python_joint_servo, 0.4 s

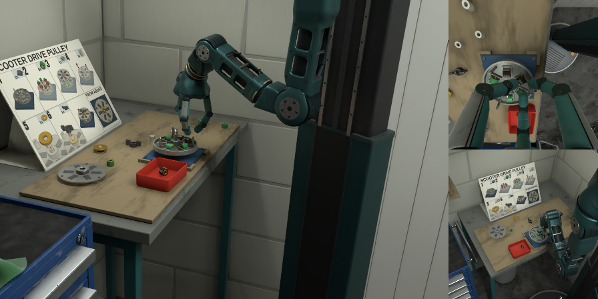R joints 76 -4 122 -10 -79 -166, 144 -321 99, 0 0 -100, 2 100 0, 20, tips 0 -18 152, 16 9 152, -16 9 152. Torso joints 845. Base. Camera 1057 730 594, -66 -66 -37, -72 69 6
arm.servo_j([1.320, -0.071, 2.134, -0.171, -1.382, -2.900])
arm.gripper.move(0.020)
arm.move_thumb(0.000, -0.018, 0.152)
arm.move_index(0.016, 0.009, 0.152)
arm.move_middle(-0.016, 0.009, 0.152)
torso.move(0.845)
base.move(0.000, 0.000, 0.000)

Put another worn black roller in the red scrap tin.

arm.servo_j([1.323, -0.078, 2.113, -0.164, -1.354, -2.904])
arm.move_thumb(0.000, -0.019, 0.152)
